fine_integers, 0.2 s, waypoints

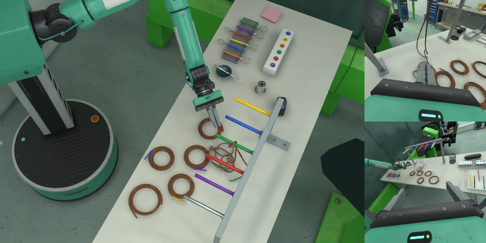R 549 -28 1291, 20 88 -44, 93 -31 -20, 110. L 504 704 1000, 91 7 -42, 4 -100 -8, 4. Camera 1164 370 2454, -44 13 -89, 31 95 -1
54918,-2803,129117,-18338,-11593,-9626,11000,50449,70387,99990,-25681,163,-16410,369

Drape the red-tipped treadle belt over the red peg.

54903,-2791,129153,-18333,-11589,-9640,11000,53951,67303,104502,-23562,-2454,-16993,32
